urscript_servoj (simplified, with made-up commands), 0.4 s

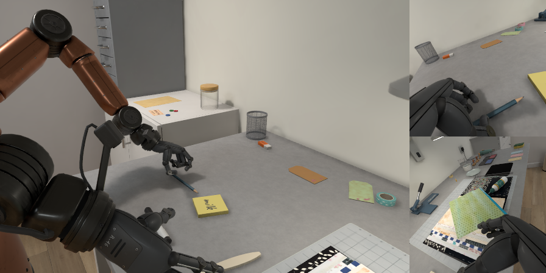R joints -27 27 -20 126 9 -21 70, 536 -59 191, 48 73 -48, 66 -66 -36, 81, tips 13 -10 103, 18 89 104, 3 90 105, -11 90 102. L joints 76 37 37 119 -7 -18 -3, 444 423 30, 35 -39 -85, -74 -67 1, 15, tips 14 -20 90, 14 -59 92, 5 -37 62, -9 -34 56. Torso joints 23. Camera 583 -371 454, -8 93 -36, 100 8 -1
right: servoj([-0.4726, 0.4684, -0.3486, 2.1987, 0.1516, -0.3726, 1.2280])
right: rq_move(0)
right: set_thumb([0.013, -0.010, 0.103])
right: set_index([0.018, 0.089, 0.104])
right: set_middle([0.003, 0.090, 0.105])
right: set_ring([-0.011, 0.090, 0.102])
left: servoj([1.3275, 0.6476, 0.6525, 2.0736, -0.1143, -0.3105, -0.0472])
left: rq_move(208)
left: set_thumb([0.014, -0.020, 0.090])
left: set_index([0.014, -0.059, 0.092])
left: set_middle([0.005, -0.037, 0.062])
left: set_ring([-0.009, -0.034, 0.056])
set_torso([0.023])

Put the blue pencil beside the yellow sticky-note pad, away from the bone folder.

right: servoj([-0.4736, 0.4685, -0.3493, 2.1988, 0.1526, -0.3726, 1.2275])
left: servoj([1.7521, 0.7024, 1.0706, 2.1841, -0.3127, -0.2186, 0.0926])
left: rq_move(207)
left: set_middle([0.005, -0.037, 0.061])
